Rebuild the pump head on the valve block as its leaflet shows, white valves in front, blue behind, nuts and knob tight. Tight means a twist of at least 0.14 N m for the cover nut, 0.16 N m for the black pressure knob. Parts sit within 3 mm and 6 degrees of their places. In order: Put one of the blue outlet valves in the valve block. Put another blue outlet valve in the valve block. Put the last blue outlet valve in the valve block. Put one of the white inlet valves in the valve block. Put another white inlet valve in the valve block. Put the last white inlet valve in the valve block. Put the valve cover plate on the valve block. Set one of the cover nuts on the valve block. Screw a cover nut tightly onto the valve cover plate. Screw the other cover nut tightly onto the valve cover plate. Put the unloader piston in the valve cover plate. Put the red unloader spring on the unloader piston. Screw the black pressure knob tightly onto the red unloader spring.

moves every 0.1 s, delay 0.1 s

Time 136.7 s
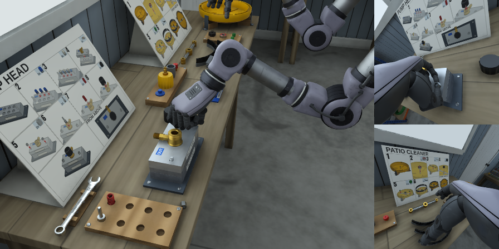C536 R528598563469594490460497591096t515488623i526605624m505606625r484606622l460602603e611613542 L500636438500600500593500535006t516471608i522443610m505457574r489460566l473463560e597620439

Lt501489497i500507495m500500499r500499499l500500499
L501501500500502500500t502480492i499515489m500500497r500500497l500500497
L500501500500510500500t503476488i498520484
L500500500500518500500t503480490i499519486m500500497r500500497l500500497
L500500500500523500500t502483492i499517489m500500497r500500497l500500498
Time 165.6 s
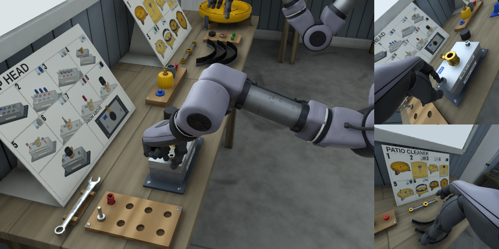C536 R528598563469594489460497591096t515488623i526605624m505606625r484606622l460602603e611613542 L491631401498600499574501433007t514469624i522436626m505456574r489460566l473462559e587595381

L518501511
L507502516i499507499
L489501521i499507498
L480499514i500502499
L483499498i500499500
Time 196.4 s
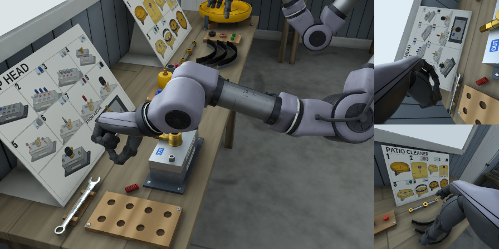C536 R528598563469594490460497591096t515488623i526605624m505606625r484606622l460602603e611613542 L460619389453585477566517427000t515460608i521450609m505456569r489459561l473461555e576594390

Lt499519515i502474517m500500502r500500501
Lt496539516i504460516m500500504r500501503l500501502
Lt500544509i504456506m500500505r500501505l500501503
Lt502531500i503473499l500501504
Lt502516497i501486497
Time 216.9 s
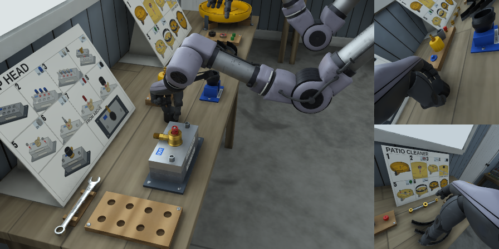C536 R528598563469594490460497591096t515488623i526605624m505606625r484606622l460602603e611613542 L488644471500600501550501414040t515482624i523428625m505427626r489460567l473463560e577609441

Lt501489498i500504499m500504498r500500498l500500498
L500498500t502478495i499509498m500509497r500500497
L500488500t502471493i499513497m500513496r500500497l500500497
L499476500500499500500t502473493r500500497
L499465500500493500500t502473492i499515496m500515495r500500497l500500498
L500460500499485500500r500500497l500500498
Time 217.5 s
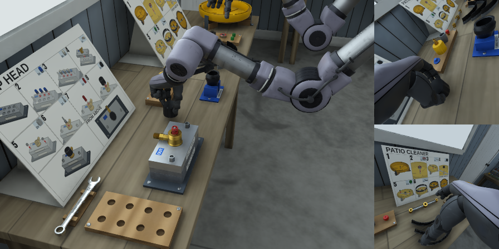C536 R528598563469594490460497591096t515488623i526605624m505606625r484606622l460602603e611613542 L488637471499600501552501414036t515479624i523428625m505427625r489460562l473462557e576609442

L501462500500476499500r500500497l500500498
L500465499500470499500
L500468495500468500500r500499497l500499498
L501471490499467500500
L502477482499467500500
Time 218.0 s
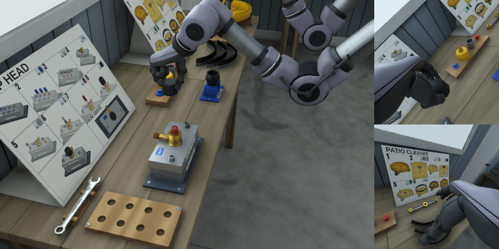C536 R528598563469594490460497591096t515488623i526605624m505606625r484606622l460602603e611613542 L488618470499600501586501448036t515479624i523428625m505428625r488459558l473462554e578609449

L502483476499468500500t503473492r500499499l500499498
L502490470500467500500
L503496468500467500500
L503499468499468499500r500499499l500499499
L503500467499467499500
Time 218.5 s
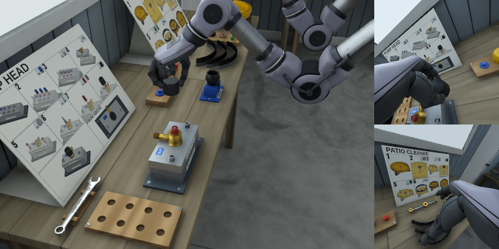C536 R528598563469594490460497591096t515488623i526605624m505606625r484606622l460602603e611613542 L490612456499600501600501505036t515479624i523428625m505428625r488458557l472461552e580609453

L502500467499467500500
L502501467499467500500
L502501467499467499500
L502500466499467499500
L503501464499468499500
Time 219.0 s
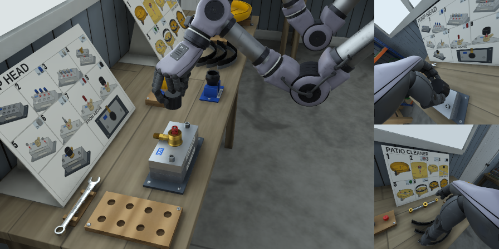C536 R528598563469594490460497591096t515488623i526605624m505606625r484606622l460602603e611613542 L491612439500600501580500560036t515479624i523428625m505428625r488457556l472460551e578609449

L503503464499471500500
L502506469499481500500
L502509476
L502508486
hold
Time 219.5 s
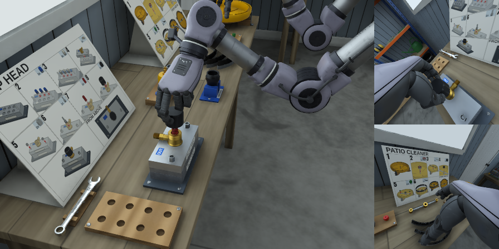C536 R528598563469594490460497591096t515488623i526605624m505606625r484606622l460602603e611613542 L492615423500600500554500584036t515479624i523428625m505428625r488457556l472460551e575608440

hold
hold
L499502501499499499500t504473492
L499505501
L499507501
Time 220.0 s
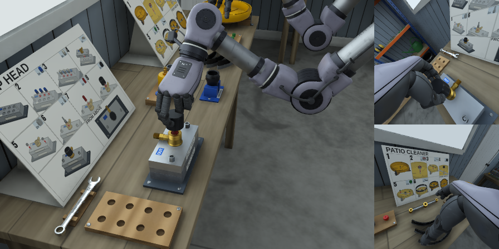C536 R528598563469594490460497591096t515488623i526605624m505606625r484606622l460602603e611613542 L492615423501600499554501584036t515479624i523428625m505428625r488457556l472460551e575609439

L500508500
L500508500
L500508500
L500507500
L500507500
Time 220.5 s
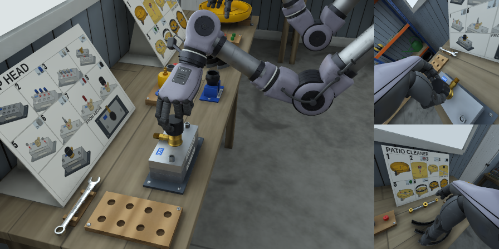C536 R528598563469594490460497591096t515488623i526605624m505606625r484606622l460602603e611613542 L492620423501600499554501584036t516479624i523428625m505428625r488457556l472460551e577610440

L500506500
L500505500
L500504500
L500502500500504500500
L500501500500522500500
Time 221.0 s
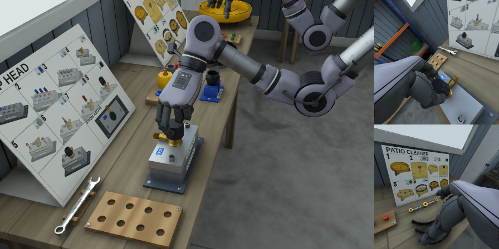C536 R528598563469594490460497591096t515488623i526605624m505606625r484606622l460602603e611613542 L492622423501600499554501584036t515479624i523428625m505428625r488457556l472460551e578610439

L500501501500542500500
L501501500500552500500
L501501500500554500500
L501501500501554500500
L501501500501555500500
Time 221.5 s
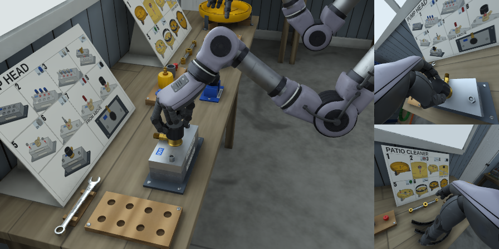C536 R528598563469594490460497591096t515488623i526605624m505606625r484606622l460602603e611613542 L492622423500600498598501521036t516480624i523429625m505428625r488457556l472460551e586615424

L501501500501554500500
L501501499501554500500
L501501499501554500500t501472492i499514497m500513496
L500500499501550500500
L500500499502533500500
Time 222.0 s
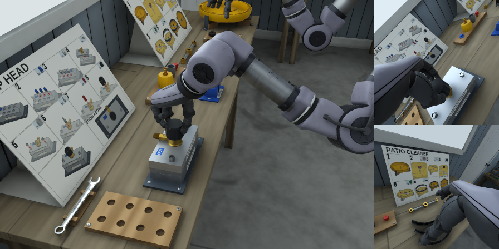C536 R528598563469594490460497591096t515488623i526605624m505606625r484606622l460602603e611613542 L493622423498600498567500425036t516480624i523428625m505428625r488457556l472460551e583602394

hold
L500500499501502500500
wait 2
Lt501479495i499511498m500511497
Lt500493499i500504499m500504499
Lt500501500i500499500m500499500
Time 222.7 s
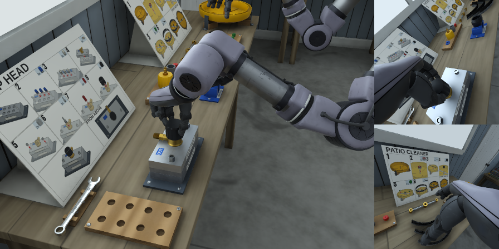C536 R528598563469594490460497591096t515488623i526605624m505606625r484606622l460602603e611613542 L493622423498600500558501418038t515480624i523428625m505427625r488457556l472460551e581600393

L500500499
L504501496499500499500i500499500
L510502494499500498500t500501500m500499500
L523502499t500503500i500499500m500499500
L529503507500500499500t500505500i500498500m500499499r500501503l500501502
L508503517500496499500t500503500m500505498r500502506l501502505
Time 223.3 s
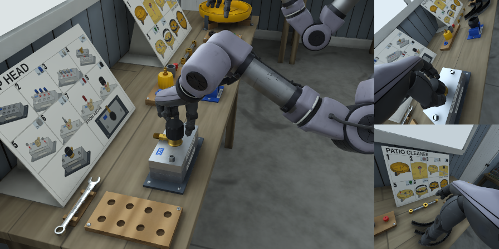C536 R528598563468594490460497591096t515488623i526605624m505606625r484606622l460602603e611613542 L498622423499600500558500418048t515483624i523424625m505416627r488457556l472460551e585600389

L479502523500492499500i500498500m500506498r500503507l501502506
L468499512r500501506l500501505
L473499491500498500500m500501500r500500504l500500503
L475499480t497497500m500500501l500500502
L472498481500499501500t494493500
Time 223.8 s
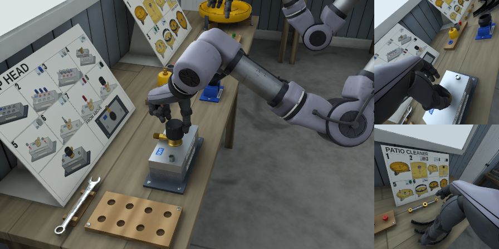C536 R529598563469594490460497591096t515488623i526605624m505606625r484606622l460602603e611613542 L491623426501600500564499423055t520492624i523422625m505422625r489460565l473462558e580603399

L489499477500496501500t494490500r500500501
L514500471500493501500t497491500
L529501488500494501500t500498500
L530500517t501501500
L532501531t502502500
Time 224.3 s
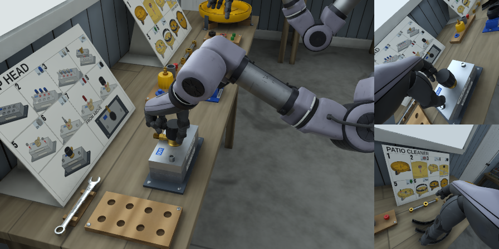C536 R528598562469594489460497591096t515488623i526605624m505606625r484606622l460602603e611613542 L492623417499600500570500429050t514483624i524414626m505422625r489460566l473462559e583599389

L532501525500500499500i499510500
L506502520500496499500
L475501519500493499500i500501500m500507499
L466499507500495500500i500499500m500504499
L475498487500498500500m500501500
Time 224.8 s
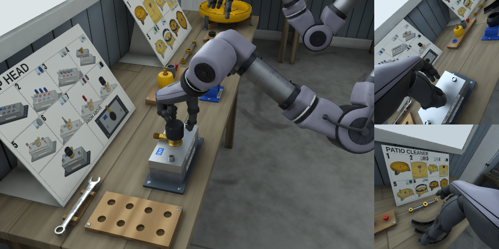C536 R528598563469594490460496592096t515488623i526605624m505606625r484606622l460602603e611613542 L493623430500600500574500433047t515485624i523423626m505422625r489460566l473462559e585606398

L478499476t497497500m500499500
L475499476
L492499475500496501500t494489500
L518500473500492501500t497491499
L531501492t500498500
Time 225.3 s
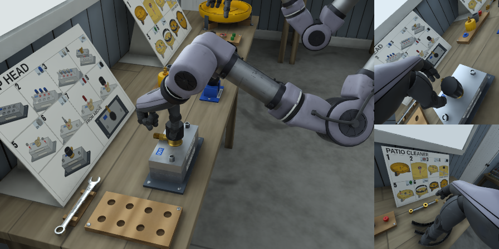C536 R527598564468594490460496591096t515488623i526605624m505606625r484606622l460602603e611613542 L487623418500600500578500437047t514484625i523422626m505422625r489460566l473462559e579601396

L527500521500498500500t501501500
L527501536t502503500
L527501530t501502500i499510499
L502502520500497499500m500507499
L472500515500493500500i500501500m500507499
